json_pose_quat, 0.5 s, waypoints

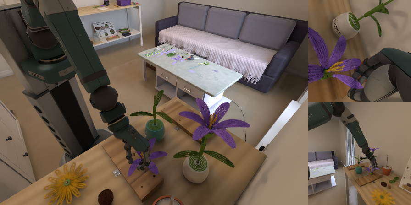R 646 -205 950, 2 -32 -95, 100 8 0, 19, tips 15 30 124, 24 64 125, 6 64 126. Base. Camera 823 -403 1443, -35 66 -66, 88 47 -1
{"arm": {"position": [0.646, -0.205, 0.950], "rotation": [0.119, 0.670, 0.724, -0.113], "gripper": 0.019, "thumb": [0.015, 0.030, 0.124], "index": [0.024, 0.064, 0.125], "middle": [0.006, 0.064, 0.126]}, "base": [0.000, 0.000, 0.000]}

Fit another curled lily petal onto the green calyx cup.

{"arm": {"position": [0.649, -0.206, 0.944], "rotation": [0.120, 0.673, 0.721, -0.110], "gripper": 0.015, "thumb": [0.015, 0.032, 0.123], "index": [0.023, 0.063, 0.125], "middle": [0.006, 0.063, 0.125]}}
